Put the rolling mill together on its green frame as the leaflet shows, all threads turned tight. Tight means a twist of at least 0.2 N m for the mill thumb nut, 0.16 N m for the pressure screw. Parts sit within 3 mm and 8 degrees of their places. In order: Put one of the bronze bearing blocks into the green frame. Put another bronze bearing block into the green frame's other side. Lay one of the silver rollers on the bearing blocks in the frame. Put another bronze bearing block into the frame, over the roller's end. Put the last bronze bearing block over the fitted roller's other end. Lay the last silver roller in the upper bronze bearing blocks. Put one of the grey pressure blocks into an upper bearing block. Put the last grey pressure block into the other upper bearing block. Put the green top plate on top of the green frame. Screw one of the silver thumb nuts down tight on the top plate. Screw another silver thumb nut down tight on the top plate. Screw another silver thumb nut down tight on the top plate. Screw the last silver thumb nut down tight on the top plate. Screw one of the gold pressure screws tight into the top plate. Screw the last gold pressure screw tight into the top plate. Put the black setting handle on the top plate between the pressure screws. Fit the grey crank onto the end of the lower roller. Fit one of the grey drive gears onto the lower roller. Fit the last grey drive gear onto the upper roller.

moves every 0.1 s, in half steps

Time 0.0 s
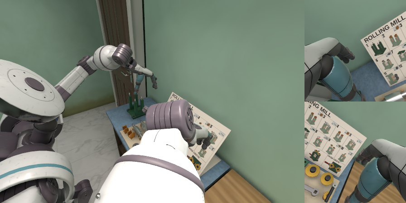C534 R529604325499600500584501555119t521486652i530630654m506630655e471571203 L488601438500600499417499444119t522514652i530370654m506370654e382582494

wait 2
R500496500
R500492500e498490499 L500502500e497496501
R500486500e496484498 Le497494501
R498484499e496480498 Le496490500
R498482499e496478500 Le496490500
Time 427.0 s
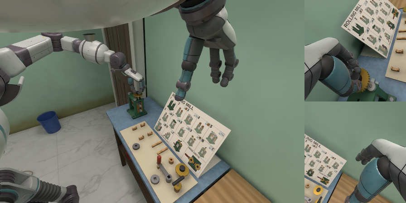C534 R529539325499600500584501555119t521486652i530630654m506630655e459488206 L472620467505600500402504521017t521462653i534425655m508424654e336539494

L498498504
L501500503
L503500503
L504500500
hold
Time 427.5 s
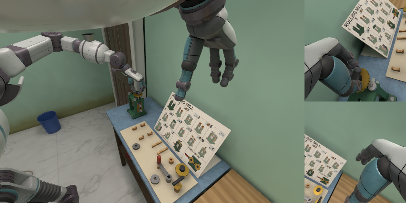C534 R529538325499600500584501555119t521486652i530630654m506630655e459488206 L472620468505600500402505521017t521462653i534425655m508424654e336539494

L501498498
hold
L499498497
L498498499
hold
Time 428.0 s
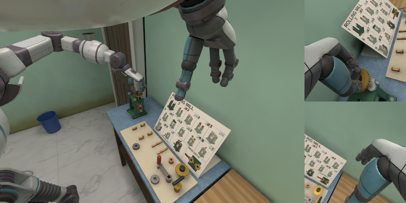C534 R529538325499600500584501555119t521486652i530630654m506630655e459488206 L472620467505600500402504521017t521462653i534425655m508424654e337539494

hold
hold
hold
L500500500t501480494i498512496m500509497
L500504500
L500506500
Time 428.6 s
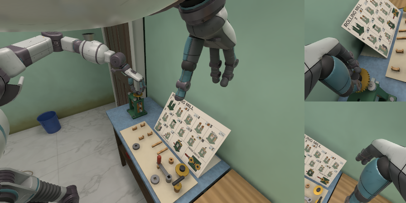C534 R529538325499600500584501555119t521486652i530630654m506630655e459488206 L472621467505600500402504521018t520462653i534425655m509423655e336540494

L500506500
L500506500
L500508500
L498508499
L498506499
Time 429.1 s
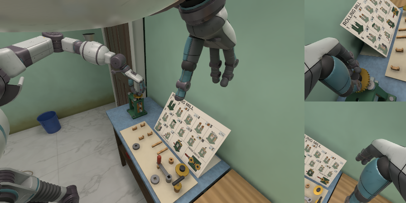C534 R529539325499600500584501555119t521486652i530630654m506630655e459488206 L472623467505600500402504521018t520462653i534425655m509423655e337541494

L498506499
L500508500
L500506500
L500498500
hold
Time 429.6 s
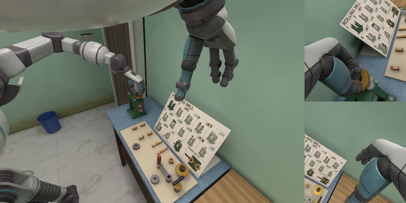C534 R529539325499600500584501555119t521486652i530630654m506630655e459488206 L472624467505600500402505521017t520462653i534425655m509423655e337541494

hold
hold
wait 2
L499498502500522500500
L498498504498542499500e504544502
L498498504496556498500e505570502
